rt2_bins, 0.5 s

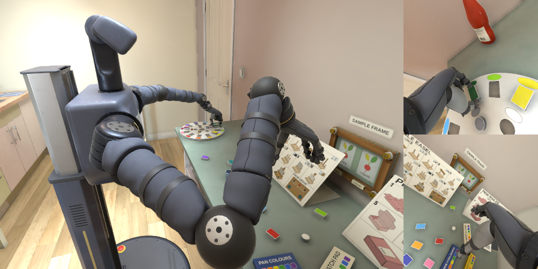R 521 -282 291, 0 0 -100, 100 0 0, 96, tips 15 -12 123, 21 106 124, 4 106 125, -13 107 122, -28 104 102. L 597 639 36, 0 0 -100, -99 -12 0, 21, tips 16 -23 124, 15 -71 125, 6 -45 62, -10 -43 56, -22 -42 51. Base. Camera 158 -736 604, 21 89 -41, 97 -24 -2

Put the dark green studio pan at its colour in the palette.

0 128 128 128 128 128 128 0 128 128 128 128 128 128 128 128 128 128 128 128 128 128 128 129 128 127 128 128 128 238 127 136 130 127 120 130 128 128 128 128 128 128 128 128 128 128 128 128
